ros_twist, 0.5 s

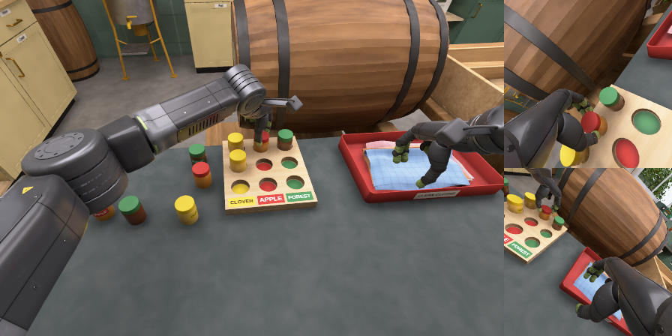R 435 -341 152, -1 0 -100, 100 9 -1, 52, tips 14 13 124, 24 79 125, 7 80 125, -10 41 66, -22 40 59. L 651 -62 69, 0 0 -100, -94 34 0, 36, tips 16 -22 124, 24 -73 125, 7 -73 125, -10 -43 56, -22 -42 51. Base. Head -3 42. Camera 118 -7 512, 68 -4 -73, -5 -100 0

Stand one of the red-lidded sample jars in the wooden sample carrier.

right_twist: {linear: {x: 0.000, y: 0.000, z: 0.000}, angular: {x: 0.00, y: 0.00, z: 0.00}}
right_gripper: {position: 0.052}
right_thumb: {thumb_x: 0.000, thumb_y: 0.000, thumb_z: 0.000}
right_index: {index_x: 0.000, index_y: 0.000, index_z: 0.000}
right_middle: {middle_x: 0.000, middle_y: 0.000, middle_z: 0.000}
right_ring: {ring_x: 0.000, ring_y: 0.000, ring_z: 0.000}
right_little: {little_x: 0.000, little_y: 0.000, little_z: 0.000}
left_twist: {linear: {x: 0.000, y: 0.000, z: -0.003}, angular: {x: 0.00, y: 0.00, z: 0.00}}
left_gripper: {position: 0.029}
left_thumb: {thumb_x: -0.003, thumb_y: 0.038, thumb_z: 0.010}
left_index: {index_x: 0.002, index_y: -0.019, index_z: 0.003}
left_middle: {middle_x: 0.001, middle_y: -0.017, middle_z: 0.004}
left_ring: {ring_x: 0.000, ring_y: 0.000, ring_z: 0.000}
left_little: {little_x: 0.000, little_y: 0.000, little_z: 0.000}
cmd_vel: {linear: {x: 0.000, y: 0.000}, angular: {z: 0.000}}
head: {pan: 0.00, tilt: 0.00}
